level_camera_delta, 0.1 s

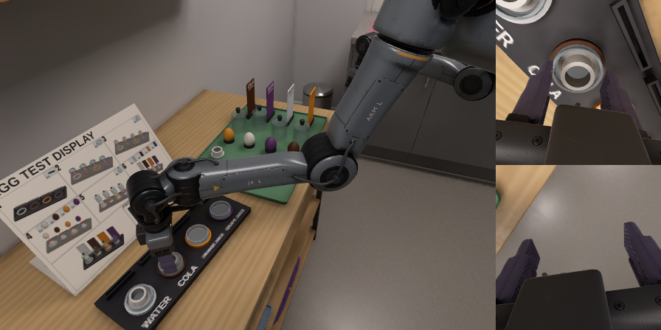R 402 588 1117, 0 100 0, 90 0 44, 94. L -213 622 439, 0 100 0, -25 0 97, 54. Base. Camera 680, -3 63 78, 100 4 0

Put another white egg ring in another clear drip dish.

R500500500 L502483512500500500503 B500500500
